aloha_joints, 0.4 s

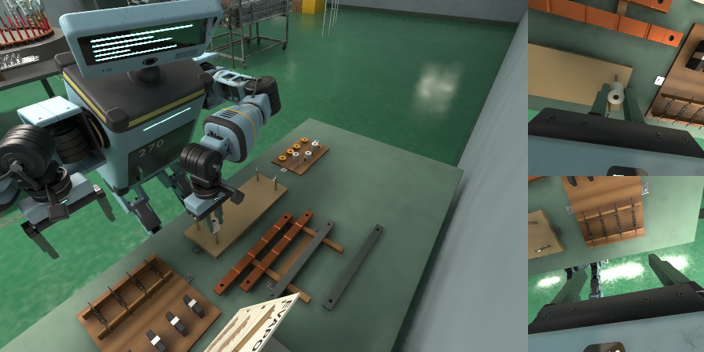R joints 122 80 -61 131 110 -112 55, 340 -361 208, 1 0 -100, 0 -100 0, 110. L joints 130 -7 -96 77 100 -86 83, 463 -117 97, 0 0 -100, 0 -100 0, 25. Torso joints 353. Base. Camera 879 -412 674, -48 59 -65, 78 62 -2
[2.266, -0.120, -1.672, 1.341, 1.753, -1.494, 1.445, 0.23, 2.124, 1.404, -1.064, 2.294, 1.926, -1.946, 0.957, 1.00, 0.353, 0.000, 0.000, 0.000]

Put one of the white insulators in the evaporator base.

[2.232, -0.121, -1.692, 1.354, 1.724, -1.469, 1.458, 0.19, 2.124, 1.405, -1.064, 2.295, 1.927, -1.946, 0.957, 1.00, 0.353, 0.000, 0.000, 0.000]
